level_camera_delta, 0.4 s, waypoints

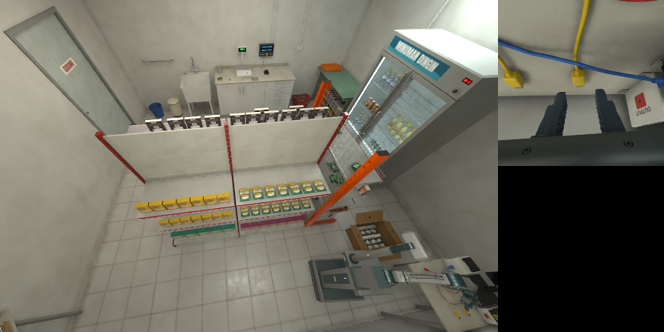R 1836 1752 -171, 25 70 -66, 94 -1 35, 34. Base. Camera 1804, 1 82 57, 100 -2 0

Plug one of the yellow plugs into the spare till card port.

R508535474500501500500 B500500500
